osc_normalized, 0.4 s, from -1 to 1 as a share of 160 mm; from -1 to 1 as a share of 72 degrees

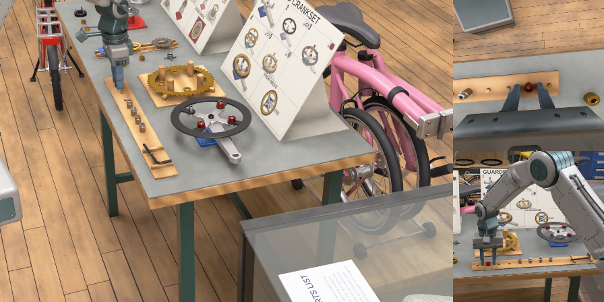R 552 278 22, 0 0 -100, 14 99 0, 33. Base. Camera -69 -1473 985, 40 74 -54, 88 -47 1

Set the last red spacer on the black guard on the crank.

[0.000, 0.001, -0.016, 0.000, 0.000, 0.000, 0.40, 0.000, 0.000, 0.000]
